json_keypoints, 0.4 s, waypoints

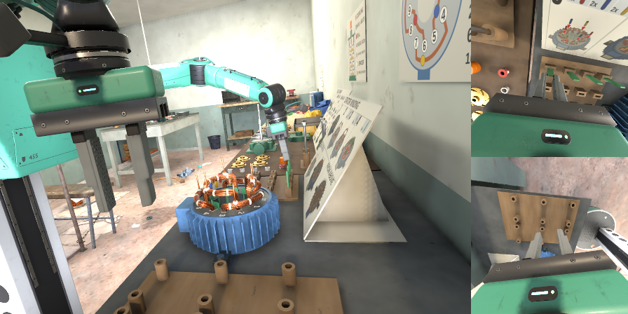R 568 -342 1033, 1 0 -100, -96 -26 -1, 32. L 690 340 887, 14 0 -99, -1 -100 0, 14. Base. Camera 749 -571 1122, -25 94 -23, 97 22 -13
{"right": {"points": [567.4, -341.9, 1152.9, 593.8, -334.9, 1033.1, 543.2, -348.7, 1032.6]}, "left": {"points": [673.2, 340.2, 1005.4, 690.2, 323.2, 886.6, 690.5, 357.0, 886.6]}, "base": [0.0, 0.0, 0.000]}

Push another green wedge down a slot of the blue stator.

{"right": {"points": [567.5, -341.9, 1152.8, 593.9, -334.9, 1033.0, 543.3, -348.7, 1032.5]}, "left": {"points": [673.4, 337.8, 1048.9, 690.6, 327.8, 930.1, 690.7, 347.8, 930.2]}}
